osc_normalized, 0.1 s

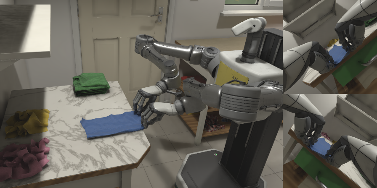R 565 -49 819, 51 13 -85, 82 21 53, 0, tips 17 44 133, 26 56 135, 6 56 135, -11 52 132. L 564 48 820, 51 -13 -85, -83 21 -53, 0, tips 17 -43 133, 24 -58 135, 6 -57 135, -11 -53 131. Base. Camera 893 872 1457, -30 -82 -49, -95 31 5

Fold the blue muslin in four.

[-0.008, 0.000, 0.020, -0.001, 0.026, 0.000, 1.00, 0.000, 0.000, 0.000, 0.000, 0.000, 0.000, 0.000, 0.000, 0.000, 0.000, 0.000, 0.000, -0.004, 0.002, 0.025, -0.001, 0.023, 0.002, 1.00, 0.000, 0.000, 0.000, 0.000, 0.000, 0.000, 0.000, 0.000, 0.000, 0.000, 0.000, 0.000, 0.000, 0.000, 0.000]
